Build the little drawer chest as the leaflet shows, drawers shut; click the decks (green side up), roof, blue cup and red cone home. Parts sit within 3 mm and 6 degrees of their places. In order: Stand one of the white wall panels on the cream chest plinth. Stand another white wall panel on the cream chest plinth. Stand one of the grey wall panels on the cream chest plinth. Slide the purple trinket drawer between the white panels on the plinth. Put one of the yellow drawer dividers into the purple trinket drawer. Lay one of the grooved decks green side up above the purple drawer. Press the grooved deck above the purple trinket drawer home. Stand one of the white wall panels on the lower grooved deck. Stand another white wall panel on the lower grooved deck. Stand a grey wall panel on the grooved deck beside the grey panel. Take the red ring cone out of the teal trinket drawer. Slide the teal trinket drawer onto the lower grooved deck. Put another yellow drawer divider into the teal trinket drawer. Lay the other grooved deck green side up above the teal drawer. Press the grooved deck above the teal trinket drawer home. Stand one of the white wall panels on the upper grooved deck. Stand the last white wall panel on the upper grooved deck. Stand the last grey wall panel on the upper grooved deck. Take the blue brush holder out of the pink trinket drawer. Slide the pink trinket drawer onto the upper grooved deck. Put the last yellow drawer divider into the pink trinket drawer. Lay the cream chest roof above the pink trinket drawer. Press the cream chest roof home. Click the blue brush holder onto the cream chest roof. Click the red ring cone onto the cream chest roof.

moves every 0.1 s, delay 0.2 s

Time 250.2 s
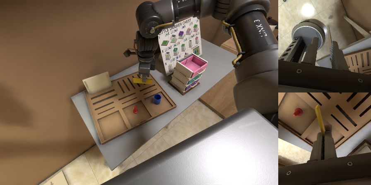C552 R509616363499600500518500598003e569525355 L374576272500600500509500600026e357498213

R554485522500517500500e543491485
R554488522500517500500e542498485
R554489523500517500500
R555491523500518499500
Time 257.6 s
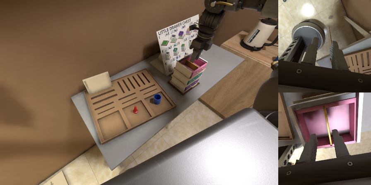C552 R572609391500600500576500565039e605528342 L374576272500600500509500600026e357498213

R442493498501481502500
R441493497501481502500
R440494497500481502500
R442496497500481502500
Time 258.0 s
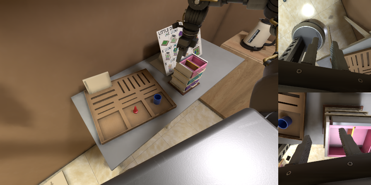C552 R548605390497600500556502583057e590522348 L374576272500600500509500600026e357498213

R440498498500480502500
R441500498501480502500e455495509
R441502498501480502500e453497508
R441505498501481503500e453499506
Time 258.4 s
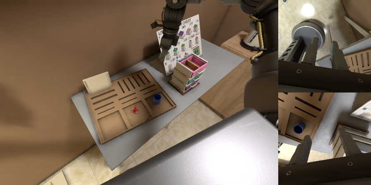C552 R528604389495600499536502593057e577521352 L374576272500600500509500600026e357498213

R441507497500481503500
R443509497500481502500
R443511498501480502500
R443514498501481502500
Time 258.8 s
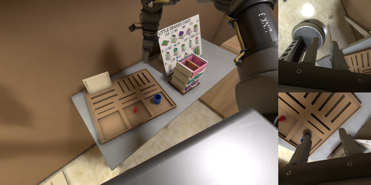C552 R502606388493600498506503600057e553521355 L374576272500600500509500600026e357498213

R443515497501481502500
R443516497501481502500
R444515498501481503500
R447516498500482502500
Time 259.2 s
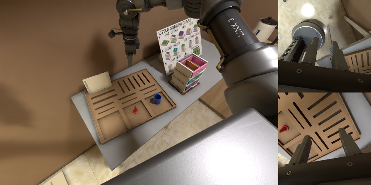C552 R479611387491600496480502598057e531526353 L374576272500600500509500600026e357498213

R453515498501484502500
R465517499501488502500
R478521499501492501500
R490521500
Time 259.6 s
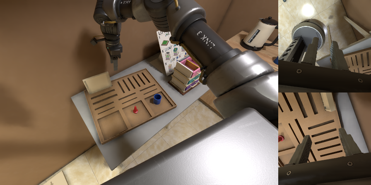C552 R459618387490599494457501590057e511534347 L374576272500600500509500600026e358498213

R497517500
R500510501
hold
hold
